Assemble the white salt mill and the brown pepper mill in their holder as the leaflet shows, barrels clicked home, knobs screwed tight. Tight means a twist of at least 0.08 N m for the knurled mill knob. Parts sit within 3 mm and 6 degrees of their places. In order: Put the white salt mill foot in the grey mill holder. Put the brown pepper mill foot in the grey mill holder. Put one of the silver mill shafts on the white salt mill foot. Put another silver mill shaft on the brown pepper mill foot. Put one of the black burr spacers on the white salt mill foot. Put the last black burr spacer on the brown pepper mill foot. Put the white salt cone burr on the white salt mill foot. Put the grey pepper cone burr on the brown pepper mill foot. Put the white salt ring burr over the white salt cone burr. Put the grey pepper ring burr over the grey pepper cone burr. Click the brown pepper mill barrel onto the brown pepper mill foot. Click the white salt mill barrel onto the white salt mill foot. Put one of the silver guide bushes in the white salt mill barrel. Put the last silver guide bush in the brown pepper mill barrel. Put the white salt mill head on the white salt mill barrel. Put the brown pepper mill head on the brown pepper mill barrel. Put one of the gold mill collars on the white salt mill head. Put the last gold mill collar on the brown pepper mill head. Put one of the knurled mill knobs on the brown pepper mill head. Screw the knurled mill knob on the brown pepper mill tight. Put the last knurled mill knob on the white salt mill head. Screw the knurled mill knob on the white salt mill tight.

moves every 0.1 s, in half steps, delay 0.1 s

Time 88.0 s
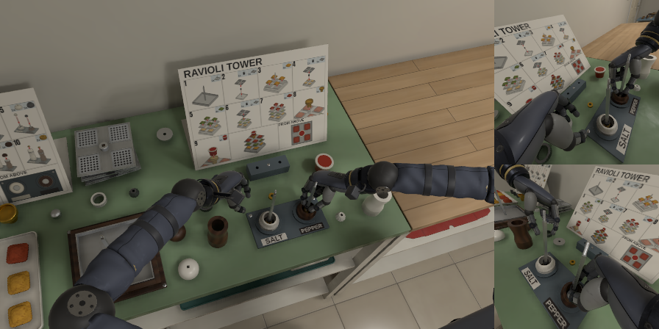C559 R556740365469590468432502573005t516532624i516560626m507544566r490542559l478541554e663674342 L512732362545589488471501404016t515475624i515431626m506456574r490460566l478461560e446666278

Rt500498500i500503500
Rt500496500i499504500
Rt500494500i499507500m500500502r500499502l500499501
Rm500499503r500500502l500500502
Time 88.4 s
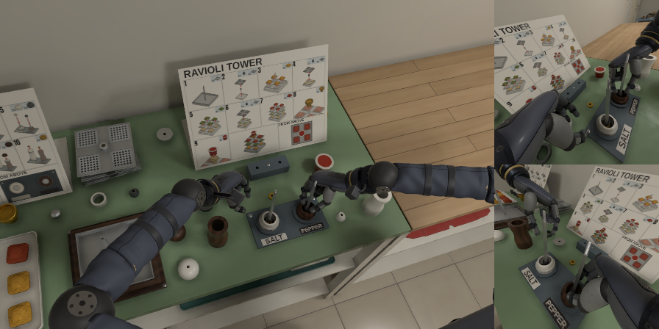C559 R556740365469590468432502573010t516529624i515563626m507544566r490542559l478541554e663674342 L512732362545589488471501404016t515475624i515431626m506456574r490460566l478461560e446666278

Rt499498500m500498504r500500502l500500502
Rm500499504r500500502l500500502
hold
R505498503m499500502r500500502l500500502
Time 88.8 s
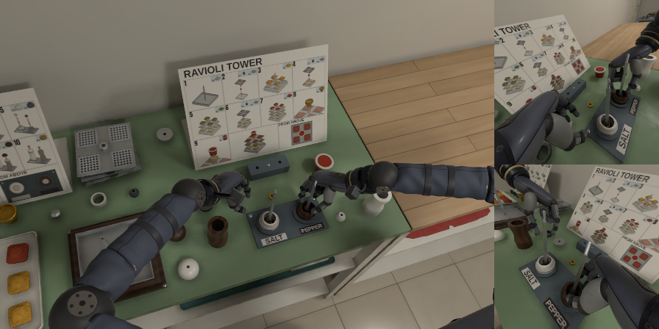C559 R556740365469590468432502573015t515525624i515568626m507542571r490542562l478540556e663674342 L512732362545589488471501404016t515475624i515431626m506456574r490460566l478461560e446666278

R510492510m499501502r500500502
R520486518
R527482524r500500502l500499501
R533478530m500501501r500499501
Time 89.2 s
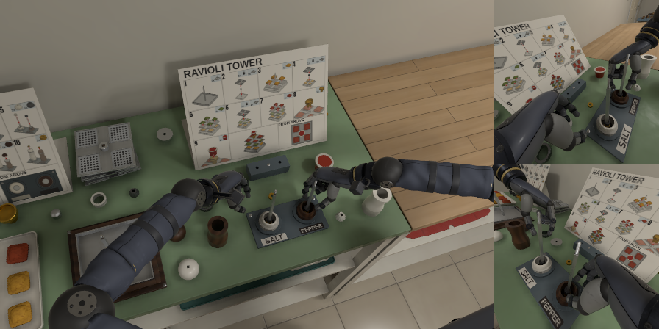C559 R559738368469590469432502573015t515525624i515569626m506543573r490541564l478540558e664673341 L512732362545589488471501404016t515475624i515431626m506456574r490460566l478461560e446666278

R538474536r500499501l501499501
R536474535r500499501
R533478530
R522484521
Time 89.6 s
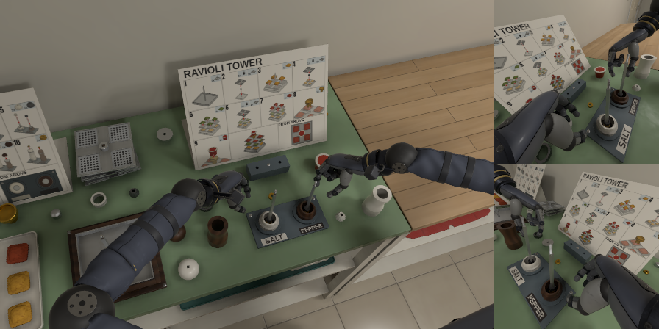C559 R567733375469590469432502573016t515525624i515569626m506543574r490540566l479539559e669671338 L512732362545589488471501404016t515475624i515431626m506456574r490460566l478461560e446666278

hold
R501498502
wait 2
Lt500501500i499498500
Lt500509502i499489502
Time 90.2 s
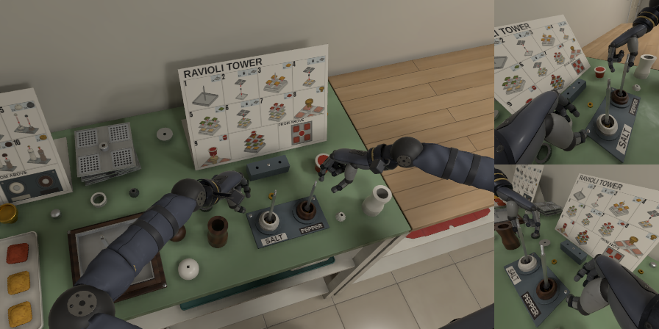C559 R569731377469590468432502573016t515525624i515569626m506543574r490540566l479539559e670671337 L512732362545589488471501404016t515475624i515431626m506456574r490460566l478461560e446666278

Lt500522502i499476501
Lt500531499i500470498
Lt500527497i501476496
hold
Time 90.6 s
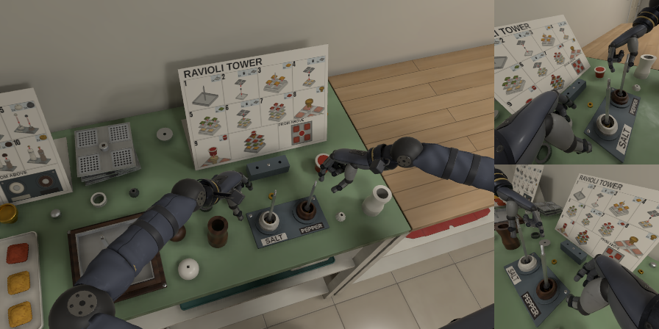C559 R569731377469590469432502573016t515525624i515569626m506543574r490540566l479539559e670671337 L512732362545589488471501404056t515501626i514403626m506456574r490460566l478461560e446666278

Lt500507498
hold
hold
hold
hold
